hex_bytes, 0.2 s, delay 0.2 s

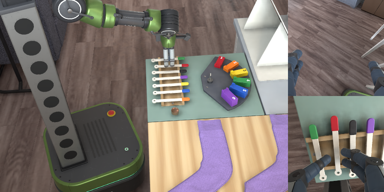R 31 960 1136, 0 100 -4, 1 -4 -100, 19, tips 0 -19 145, 12 18 147, -12 18 147. L -242 789 1700, 60 71 36, 51 0 -86, 126, tips 0 75 145, 12 -74 147, -12 -74 147. Base. Camera 1780, -5 71 70, 100 7 0

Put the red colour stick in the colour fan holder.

8037FF804800800800DA0800800800800800800800800800800800800800800800000800800800800800800800800800800800800
